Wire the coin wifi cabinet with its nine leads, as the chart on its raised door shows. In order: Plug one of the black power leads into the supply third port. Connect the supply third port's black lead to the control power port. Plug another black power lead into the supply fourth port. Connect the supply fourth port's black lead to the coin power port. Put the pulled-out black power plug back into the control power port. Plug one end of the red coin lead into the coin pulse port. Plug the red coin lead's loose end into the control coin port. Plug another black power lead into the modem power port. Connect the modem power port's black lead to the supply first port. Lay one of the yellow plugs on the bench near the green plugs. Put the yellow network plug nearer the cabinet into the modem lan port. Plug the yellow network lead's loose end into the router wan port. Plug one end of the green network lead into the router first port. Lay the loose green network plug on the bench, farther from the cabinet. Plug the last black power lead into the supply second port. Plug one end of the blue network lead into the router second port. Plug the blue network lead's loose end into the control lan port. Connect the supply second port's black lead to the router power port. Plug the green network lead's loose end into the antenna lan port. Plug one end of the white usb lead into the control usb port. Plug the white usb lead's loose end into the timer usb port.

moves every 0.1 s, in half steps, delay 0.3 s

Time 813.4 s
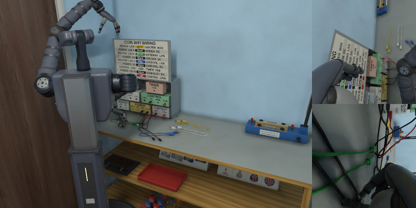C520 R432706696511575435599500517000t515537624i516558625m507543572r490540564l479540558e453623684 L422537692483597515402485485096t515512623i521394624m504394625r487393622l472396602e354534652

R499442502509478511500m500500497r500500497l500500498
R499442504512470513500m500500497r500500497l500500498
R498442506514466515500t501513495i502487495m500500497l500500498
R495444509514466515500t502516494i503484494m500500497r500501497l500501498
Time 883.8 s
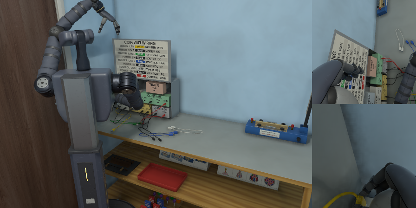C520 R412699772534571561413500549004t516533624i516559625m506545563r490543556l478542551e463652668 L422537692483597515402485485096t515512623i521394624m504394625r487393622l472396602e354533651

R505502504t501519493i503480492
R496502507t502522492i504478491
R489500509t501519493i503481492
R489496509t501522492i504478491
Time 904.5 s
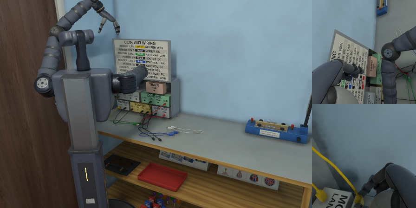C520 R413674773535571562413500549003t516534624i516559625m507545562r490543556l478542551e472604686 L422537692483597515402486485096t515512623i521394624m504394625r487393622l472396602e354534651

L502500501
R509500508t503532485i505468483
R518502516t503533484i505467482
R524502521i506466482
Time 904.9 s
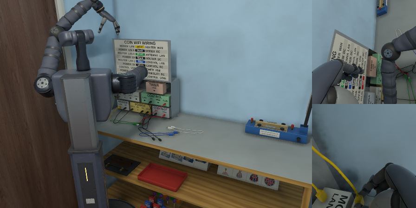C520 R413674773535570562413500549003t516534624i517559625m507545562r490543556l478542551e472604686 L422537692483597515402486485096t515512623i521394624m504394625r487393622l472396602e354534651

R527502521i506466481
R527500521
R524502524
hold
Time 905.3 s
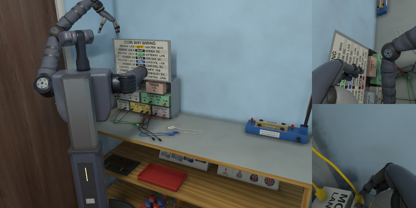C520 R414674774534571562412500548002t517535624i516559625m507545562r490543556l478542551e472604686 L422537691483597515402486485096t515512623i521394624m504394625r487393622l472396602e354534651

R525502517
R527502518
R524502521
R518502516
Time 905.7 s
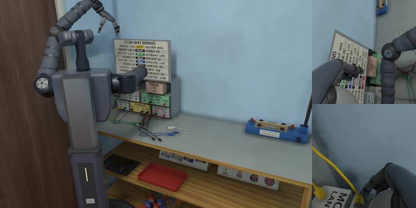C520 R414674775534571562412500548002t517535624i516559625m507545562r490543556l478542551e472604686 L422537691483597515402486485096t515512623i521394624m504394625r487393622l472396602e354534651

R506500505
R502500501
hold
hold
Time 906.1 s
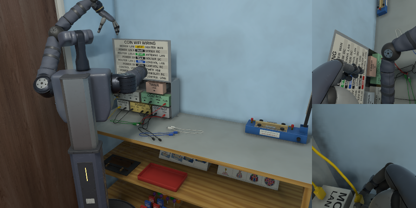C520 R414674775534571562412500548002t517535624i516559625m507545562r490543556l478542551e472604686 L422537691483597515402486485096t515512623i521394624m504394625r487393622l472396602e354534651

R506500502
hold
Rt502518494i503482493
Rt501500500i501500500
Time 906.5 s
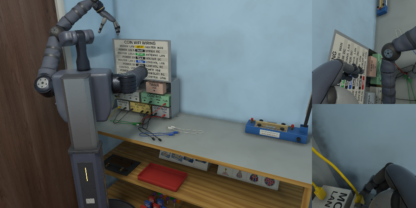C520 R414675774535571562413500549002t516535624i516559625m507545562r490543556l478542551e472604686 L422537692483597515402485485096t515512623i521394624m504394625r487393622l472396602e354534651

Rt500499500i500501500
Rt500498500i499502500
R503500503t500497500i499503500
Rt499492500i499506500m500500502r500499502l500499501
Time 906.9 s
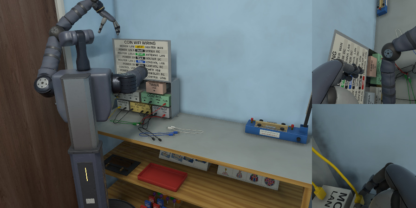C520 R414674775535570562413500549005t517533624i517561626m507545562r490543556l478542551e472604686 L422537692483597515402485485096t515512623i521394624m504394625r487393622l472396602e354534651

Rt499494500i499507499m500499507r501497503l501498505
Rt499496500i499504499m500499506r500498506l500499503
Rt499499500m499500506r500499504l501498505
Ri500499500m499500502l500500503
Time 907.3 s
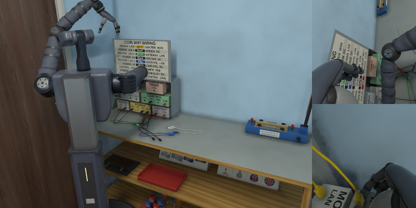C520 R415674775535570562413500550014t516527624i515567626m507544565r490541557l478541552e472604686 L422537692483597515402485485096t515512623i521394624m504394625r487393622l472396602e354534651

R498498496m500500502r500500502
R495492490m500500502r500500502l500500502
R489478480500504500500r500500502
R479460463500514500500m500500502r500500502
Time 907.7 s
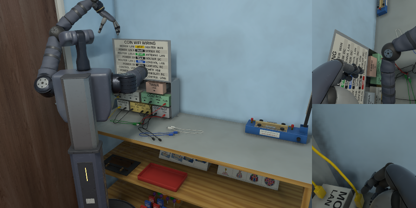C520 R414674775535570562413500549015t515526624i515568625m506544570r490540562l478540557e472604686 L422537692483597515402485485096t515512623i521394624m504394625r487393622l472396602e354534651

R487464460500526500500m500500502r500500502l501500501e496474502
R512486471500534500500m500500502r500500502
R539512476498538499500m500500502l501499501
R553528472498540499500
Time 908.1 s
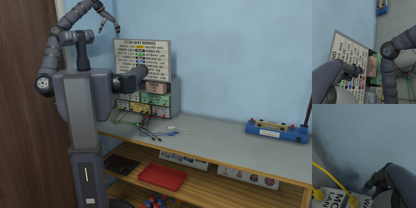C520 R412668768541571558418499558015t515526624i515568625m506543572r490540565l478540559e473600686 L422537692483597515402485485096t515512623i521394624m504394625r487393622l472396602e354534651

R557534459500540500500
R550530443500540500500e514516496
R542520430500540500500e507508498
R536516425500540497500e504508498
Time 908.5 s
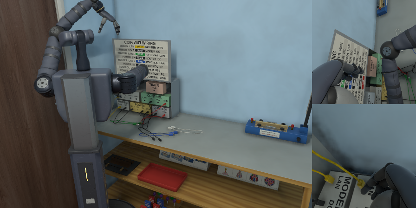C520 R422673761555571544438500579015t515526624i515568625m506543574r490540566l479539560e474603685 L422537692483597515402485485096t515512623i521394624m504394625r487393622l472396602e354534651

R534516424500540497500e504512498
R533516425498540499500e501516498
R534514424498540499500e501516498
R533514423498540499500e503520497
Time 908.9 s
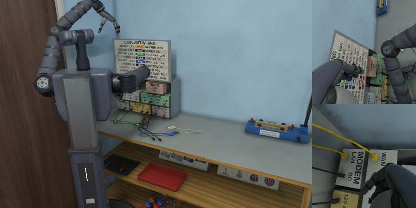C520 R431677745566571527463499593015t515526624i515568625m506543574r490540566l479539560e476605685 L422537692483597515402485485096t515512623i521394624m504394625r487393622l472396602e354534651

R533514423498540499500e503522497
R533512425498540499500e507522495
R536518425498540499500e511526494
R536520425498540499500e507518495
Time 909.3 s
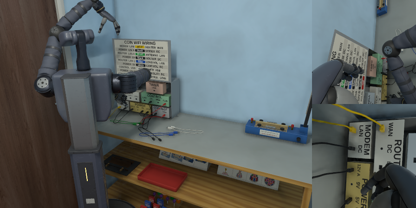C520 R439679728570571507492499600015t515526624i515568625m506543574r490540566l479539560e478609684 L422537692483597515402485485096t515512623i521394624m504394625r487393622l472396602e354533651

R533528431498540499500e497504500
R530538441498538499500e489496504
R523540459500530500500e482496506
R513530482500520500500e486500504
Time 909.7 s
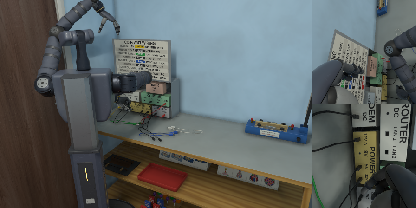C520 R446684712569571486520499598015t515526624i515568625m506543574r490540566l479539560e479613683 L423537692483597515402485485096t515512623i521394624m504394625r487393622l472396602e354533651

R505518497497512500500e490502502
hold
hold
hold
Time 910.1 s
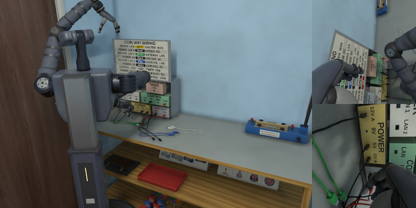C520 R450691706566571474537500593015t515526624i515568625m506543574r490540566l479539560e476613684 L422537692483597515402485485096t515512623i521394624m504394625r487393622l472396602e354534651

hold
hold
hold
R499500502
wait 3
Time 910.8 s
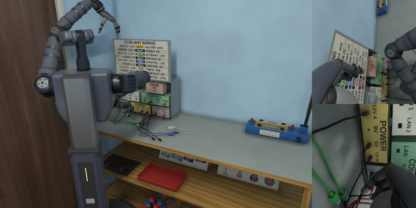C520 R450691706566570474537500593015t515526624i515568625m506543574r490540566l479539560e476613684 L422537692483597515402485485096t515512623i521394624m504394625r487393622l472396602e354534651

R500506500t500501500
R501516498502498501500t500506499i500495499m500500499r500500499l500500499
R504532495t500501500i500500501m499500500r500500501l500501500
R504548493500496500500t500506499i500495499m500500499r500500499l500500499
R504552493500496500500t500499501i500500501m500500501r500500501l500500501
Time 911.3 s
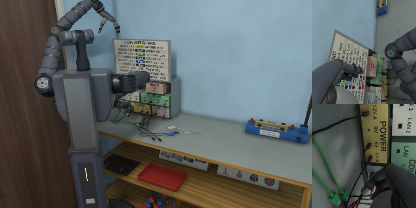C520 R450691706566571474536500593014t515526624i515568625m506543574r490540566l479539560e475614684 L422537692483597515402485485096t515512623i521394624m504394625r487393622l472396602e354534651

R504548495500496500500t500504499i500495499m500501500r500500499l500500499
R504536498t500497501i500501501m500500501r500500501l500500501
R504524498
R501512498502498501500e494502500
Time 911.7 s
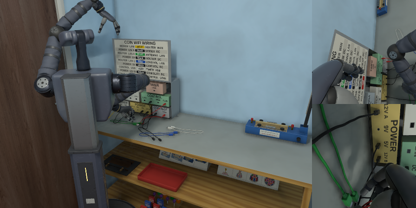C520 R450701705566571476534500594009t515530624i515565625m506543574r490540566l479539560e474620683 L422537692483597515402485485096t515512623i521394624m504394625r487393622l472396602e354533651

R501506498
R500502500l500500499
hold
hold
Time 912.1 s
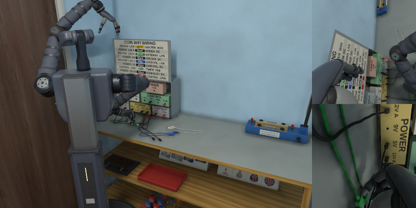C520 R451706705567571477533500594011t515528625i515565626m506543574r490540566l478539560e474621682 L423537692483597515402485485096t515512623i521394624m504394625r487393622l472396602e354533651

hold
R500500500502498501500t500506500i500494500
hold
R500500503500498503500t500506500i500493500
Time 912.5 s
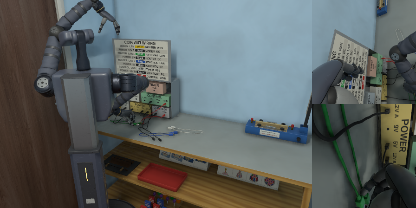C520 R451706705567571477533500594012t515528625i515565626m506543574r490540566l478539559e474621682 L422537692483597515402485485096t515512623i521394624m504394625r487393622l472396602e353533651

Rt500506500i501493500
R500500500t501509497i502490497m500500499r500500499
Rt502518493i503482492m500500497r500500497l501500497
Rt503527488i505473486
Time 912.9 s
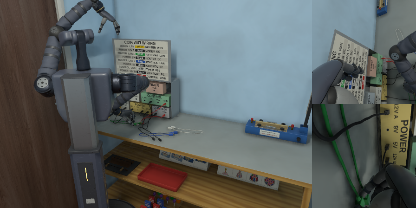C520 R451706705566572478531500595005t515532625i515560627m506543574r490540566l478539559e474621682 L422537692483597515402485485096t515512623i521394624m504394625r487393622l472396602e353533651

Rt502521492i504480491m500500497r500500497
R500494500t501513496i502488496m500500497r500500497l501501498
R498484499t502514496i502486495m500500497r500500497l501501498
R500466500499496502500t502512496i500487495m500500497r500500497l500501498
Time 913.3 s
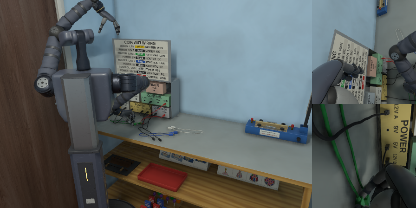C520 R451706705566572478532500595002t514533624i517558626m506543571r490540563l479539556e474621682 L422537692483597515402485485096t515512623i521394624m504394625r487393622l472396602e353533651

R499448502499492504500m500500497r500500497l500500498
R497436503498480509500t503513496m500500497l500500498
R496430505497470513500i502488496m500500497r500501497l500501498e547432498
R495430512497464513500e548428494
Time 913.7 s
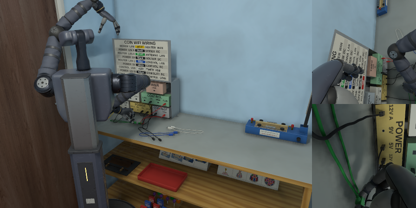C520 R451699705565573480529501596003t514533624i516558625m506544568r490540560l479540554e478616683 L422537692483597515402485485096t515512623i521394624m504394625r487393622l472396602e353533651

R493438515499466510500m500501497l500501499e539438492
R492462512500478506500r499501499l500501499e525466493
R496486505499492502500e507486498
Re500496500
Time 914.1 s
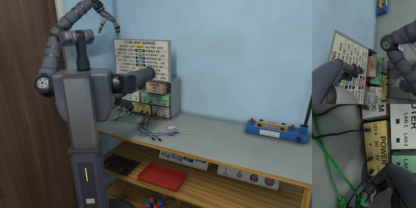C520 R450685708562578495505503600004t515533624i516558626m507544564r490541557l478541552e487603682 L423537692483597515402485485096t515512623i521394624m504394625r487393622l472396602e354534651

Rr500502499
hold
R499498502500498500500
R493480515500484503500
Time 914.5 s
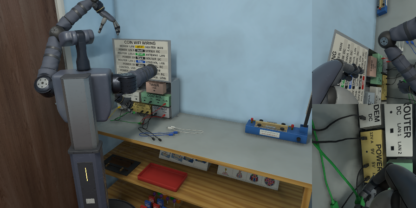C520 R449683709561579496501504600004t515533624i516558626m507545563r490542556l478542551e488601681 L422537692483597515402485485096t515512623i521394624m504394625r487393622l472396602e354533651

R484460531500470506500
R479454543500462506500
R475460547502460504500t501515496i502486495
R474468551503462503500t502518494i503483493
